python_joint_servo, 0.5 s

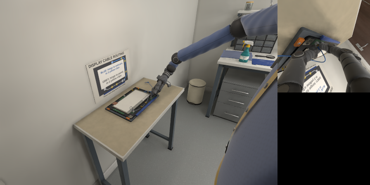R joints 70 60 -104 75 -31 50 -18, 768 -402 867, 5 83 -55, -73 41 54, 45, tips 0 -19 181, 15 -5 168, -15 102 174. Torso joints 845. Base. Camera 164 330 1468, 61 -59 -52, -72 -70 -5
arm.servo_j([1.217, 1.046, -1.808, 1.315, -0.550, 0.866, -0.315])
arm.gripper.move(0.045)
arm.move_thumb(0.000, -0.019, 0.181)
arm.move_index(0.015, -0.005, 0.168)
arm.move_middle(-0.015, 0.102, 0.174)
torso.move(0.845)
base.move(0.000, 0.000, 0.000)

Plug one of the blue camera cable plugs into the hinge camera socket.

arm.servo_j([1.219, 1.047, -1.808, 1.316, -0.551, 0.866, -0.315])
arm.gripper.move(0.030)
arm.move_thumb(0.000, -0.014, 0.179)
arm.move_index(0.015, -0.012, 0.164)
arm.move_middle(-0.015, 0.101, 0.174)
